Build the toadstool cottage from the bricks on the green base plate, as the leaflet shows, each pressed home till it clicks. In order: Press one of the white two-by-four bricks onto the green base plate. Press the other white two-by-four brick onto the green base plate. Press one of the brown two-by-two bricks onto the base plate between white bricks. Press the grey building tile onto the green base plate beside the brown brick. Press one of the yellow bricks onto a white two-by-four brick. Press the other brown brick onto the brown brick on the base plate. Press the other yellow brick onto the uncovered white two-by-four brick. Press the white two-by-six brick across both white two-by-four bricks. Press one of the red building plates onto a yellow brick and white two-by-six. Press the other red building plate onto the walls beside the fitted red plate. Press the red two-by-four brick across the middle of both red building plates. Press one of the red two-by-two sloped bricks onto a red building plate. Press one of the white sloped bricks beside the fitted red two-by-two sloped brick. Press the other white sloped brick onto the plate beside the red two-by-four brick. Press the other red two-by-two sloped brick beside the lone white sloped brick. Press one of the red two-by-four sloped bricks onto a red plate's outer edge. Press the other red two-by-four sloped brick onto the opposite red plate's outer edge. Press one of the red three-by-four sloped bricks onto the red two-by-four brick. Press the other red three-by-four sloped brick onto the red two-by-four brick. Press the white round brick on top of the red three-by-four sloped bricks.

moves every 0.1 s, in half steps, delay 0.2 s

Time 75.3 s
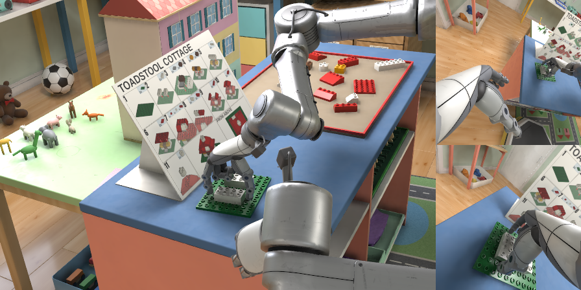C528 R490669515501600501409501542051t511505634i516597635m507547577r489544568e539603590 L512633423549557566584450480104t509510633i525388635m506387635r489387631e591608364

R537450572500506500500t502510500i500489500
R551466601500510500500t502510500i500494500
R562482621500514500500t501504500i500495500
R564494628500516500500t500502500i500495500e550486599
R564500628499518498500t500501500e560486596
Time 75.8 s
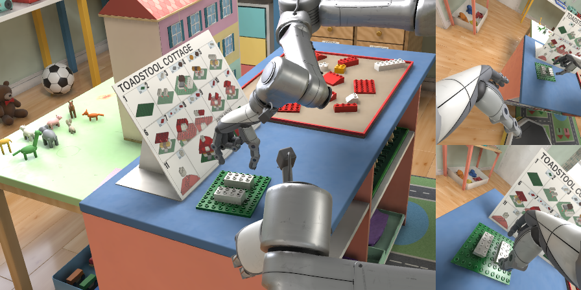C528 R496656528500600500411500545036t513515634i516586635m507547580r489543571e543594603 L512633423549557566584450480104t509510633i525388635m506387635r489387631e591608364

R563502629501520497500e565484592
R561504631501520497500t500502500e574484587
R557502633501522497500t499500500i500499500e581480583
R556504633499522498500t500508499i501491499m500500498r500500499e589478577
R553504632500522500500t500501500i500500501m500501500r500500501e593474568
